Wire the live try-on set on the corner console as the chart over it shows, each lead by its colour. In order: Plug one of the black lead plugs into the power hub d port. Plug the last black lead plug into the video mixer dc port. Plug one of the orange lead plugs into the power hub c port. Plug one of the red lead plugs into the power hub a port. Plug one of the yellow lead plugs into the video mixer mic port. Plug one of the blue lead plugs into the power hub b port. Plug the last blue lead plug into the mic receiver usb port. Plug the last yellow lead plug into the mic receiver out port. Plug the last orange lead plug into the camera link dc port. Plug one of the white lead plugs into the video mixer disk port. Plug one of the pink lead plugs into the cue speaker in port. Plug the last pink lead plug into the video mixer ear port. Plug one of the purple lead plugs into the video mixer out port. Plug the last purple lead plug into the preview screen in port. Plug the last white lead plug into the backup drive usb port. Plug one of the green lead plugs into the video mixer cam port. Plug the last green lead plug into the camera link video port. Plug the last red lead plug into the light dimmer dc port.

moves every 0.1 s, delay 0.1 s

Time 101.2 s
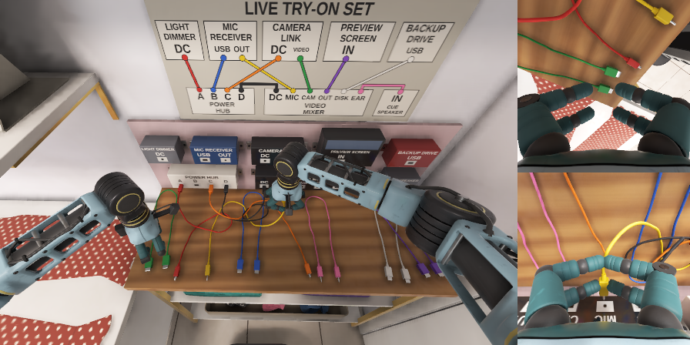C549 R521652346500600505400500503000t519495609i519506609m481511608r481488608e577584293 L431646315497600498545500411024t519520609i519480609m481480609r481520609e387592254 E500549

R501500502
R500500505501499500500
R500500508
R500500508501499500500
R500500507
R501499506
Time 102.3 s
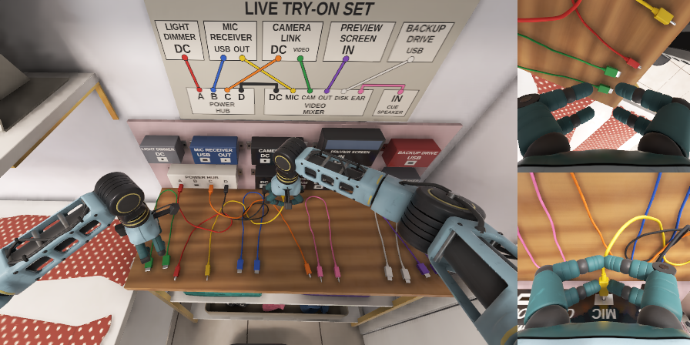C549 R521652351500600505400500502000t519495609i519506608m481511608r481488608e574583294 L431646315497600498545500411024t519520609i519480609m481480609r481520609e387592254 E500549

hold
R501500500
hold
hold
hold
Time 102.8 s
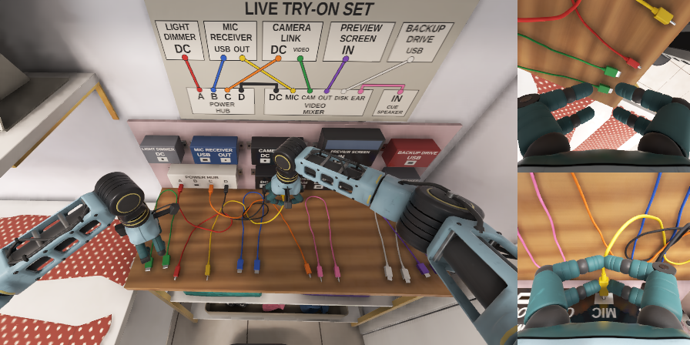C549 R521652352500600506400500502000t519495609i519506608m481511608r481488608e573583295 L431646315497600498545500411024t519520609i519480609m481480609r481520609e387592254 E500549

R501500502
R501500505
R501500508
R501500510
R501501510
R501501511
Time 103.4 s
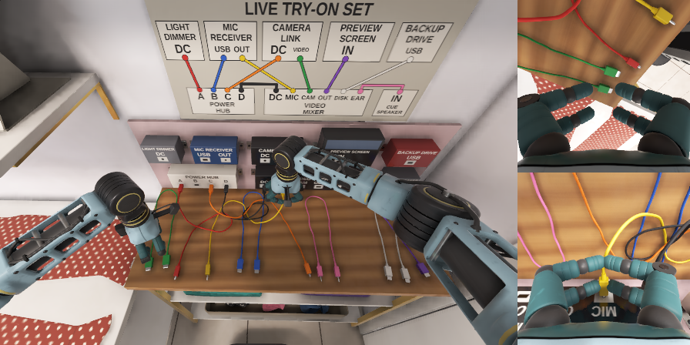C549 R521652354500600506400500502000t519495609i519506608m481511608r481488608e572583296 L431646315497600499545500411024t519520609i519480609m481480609r481520609e387592255 E500549

hold
hold
hold
hold
R501500502
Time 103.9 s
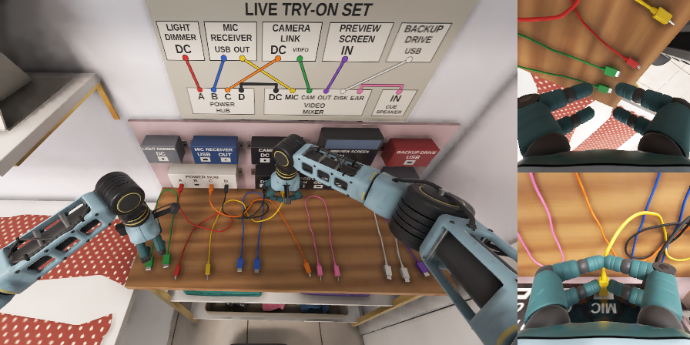C549 R521652356500600506400500502000t519495609i519506608m481511608r481488608e570583297 L431646316497600499545500411024t519520609i519480609m481480609r481520609e387592256 E500549

R501500499
R501500497
R501500495
hold
hold
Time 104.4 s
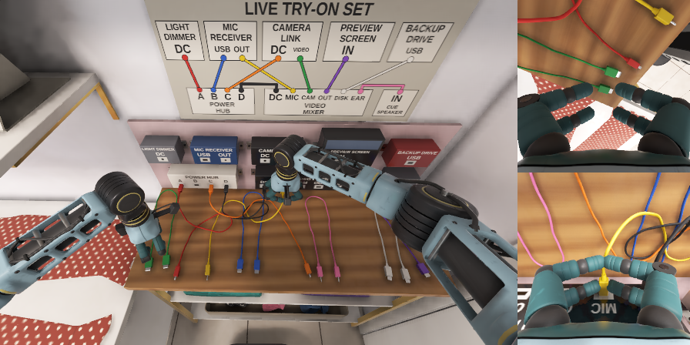C549 R521652354500600506400500502000t519495609i519506608m481511608r481489608e571583295 L431646315497600498545500411024t519520609i519480609m481480609r481520609e387592255 E500549

hold
hold
R501500500
R501500503
R501501505
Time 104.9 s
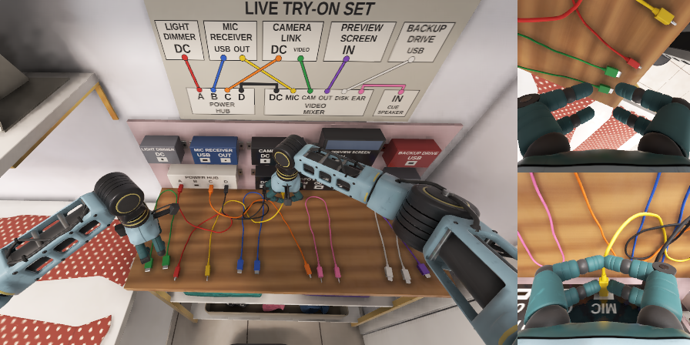C549 R521652354500600505400500502000t519495609i519506608m481511608r481489608e572583295 L431646314497600498545500411024t519520609i519480609m481480609r481520609e387592254 E500549

R501501507
hold
hold
R501501503
R501500500
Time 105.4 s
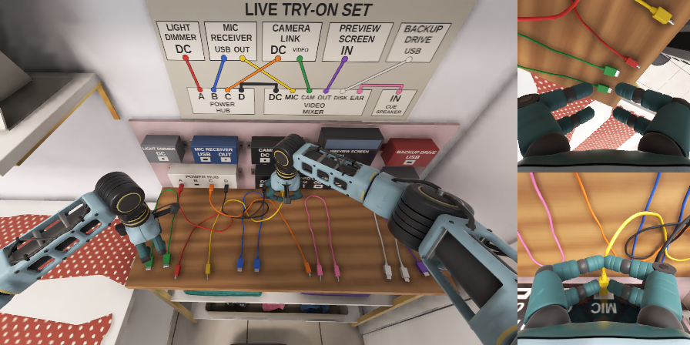C549 R521652356500600506400500502000t519495609i519506608m481511608r481488608e570583297 L431646316497600499545500411024t519520609i519480609m481480609r481520609e387592256 E500549

R501500499
hold
hold
hold
hold
Re497504499
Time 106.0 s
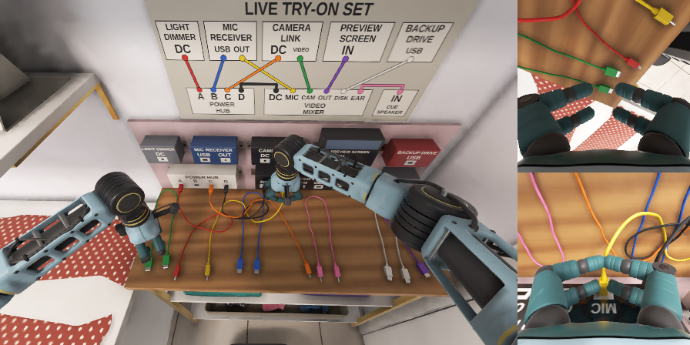C549 R521652355500600506400500502000t519495609i519506608m481511608r481488608e571583295 L431646315497600498545500411024t519520609i519480609m481480609r481520609e387592255 E500549

Re496510496
Re494515493
hold
hold
hold
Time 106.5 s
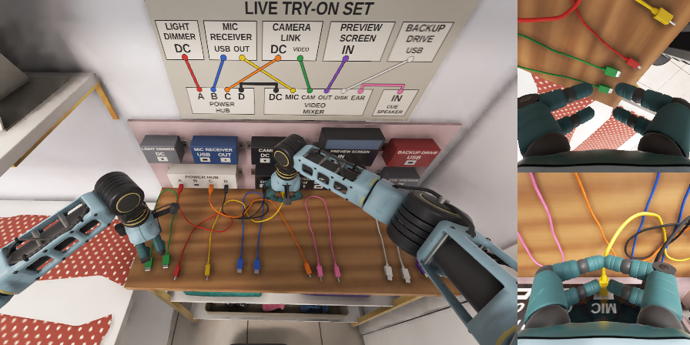C549 R521652355500600506400500502000t519495609i519506608m481511608r481488608e570587294 L431645315497600498545500411024t519520609i519480609m481480609r481520609e387592255 E500549

hold
R501500500501500500500 Lt500502500i500498500m500498500r500502500
R501500499502500500500t500506494i500489491m500489492r500511492
Rt500497498i500500497m500498497r500503497
R501498499t500488500i500511500m500507500r500494500
